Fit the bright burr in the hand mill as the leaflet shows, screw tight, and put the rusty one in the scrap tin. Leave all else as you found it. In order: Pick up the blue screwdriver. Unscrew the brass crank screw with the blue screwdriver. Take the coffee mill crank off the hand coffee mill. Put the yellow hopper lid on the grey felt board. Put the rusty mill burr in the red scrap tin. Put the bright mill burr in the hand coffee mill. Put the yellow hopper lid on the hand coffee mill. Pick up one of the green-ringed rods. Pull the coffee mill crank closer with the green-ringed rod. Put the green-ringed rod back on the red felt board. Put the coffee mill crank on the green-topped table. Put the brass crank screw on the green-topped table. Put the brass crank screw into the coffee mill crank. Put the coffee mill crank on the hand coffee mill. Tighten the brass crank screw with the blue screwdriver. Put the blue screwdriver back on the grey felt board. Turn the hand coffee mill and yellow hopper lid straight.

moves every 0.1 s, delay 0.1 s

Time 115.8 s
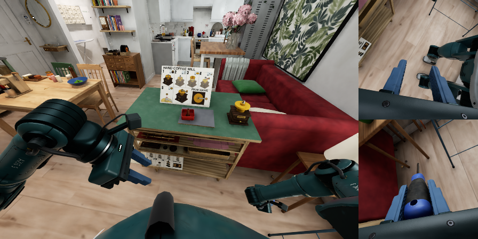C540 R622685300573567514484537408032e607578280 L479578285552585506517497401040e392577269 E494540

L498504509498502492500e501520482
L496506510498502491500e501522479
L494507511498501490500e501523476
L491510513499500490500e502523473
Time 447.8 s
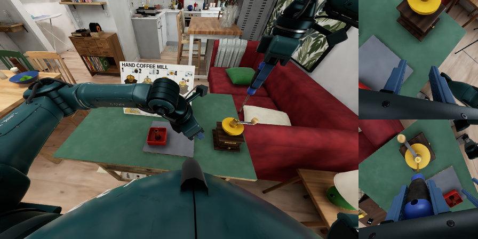C548 R560551330495600502463500407032e613518278 L517586310546586520539500408039e418549308 E505548

R500501500501449500500
R500502499500448499500e498500502
R500502499500447499500e498494500
R500501499501447500500
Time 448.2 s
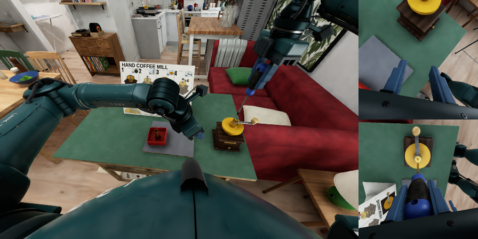C548 R560551330495600499535500406032e612519279 L517586310546586520539500408039e418549308 E505548

R500502499500447500500e498497501
R501502500500447500500e497494501
R501501500501447500500e497494501
R500501499501447500500e498492499
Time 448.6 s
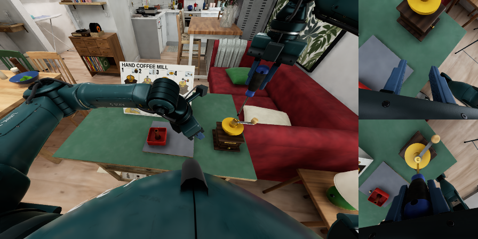C548 R560552330497600495590501457032e611517279 L517586310546586520539500408039e418549308 E505548

R500502499500447499500
R501502500500450499500
R501502500500469500500
R500500500500488500500
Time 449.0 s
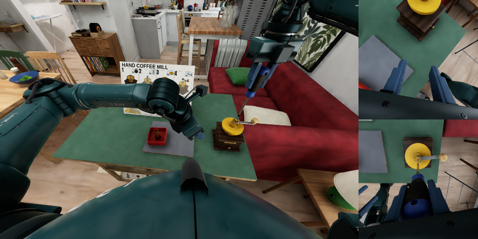C548 R560553330501600495596501528032e610517280 L517586310546586520539500408039e418549308 E505548

hold
hold
hold
Re501490495
